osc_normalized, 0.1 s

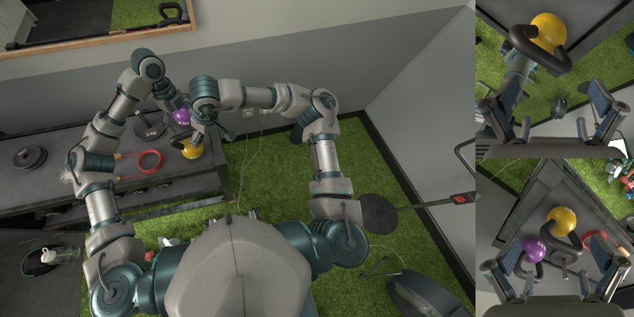R 433 15 1057, 14 15 -98, -70 71 1, 96. L 503 85 1053, -14 -12 -98, 69 -72 -1, 96. Base. Head -12 66. Camera 89 -38 1590, 40 -7 -92, -20 -98 -2

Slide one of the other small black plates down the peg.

[0.001, 0.029, -0.001, -0.007, 0.000, 0.000, -0.99, 0.001, 0.029, -0.003, -0.007, 0.000, 0.000, -1.00, 0.029, 0.168, 0.016, 0.000, 0.000]
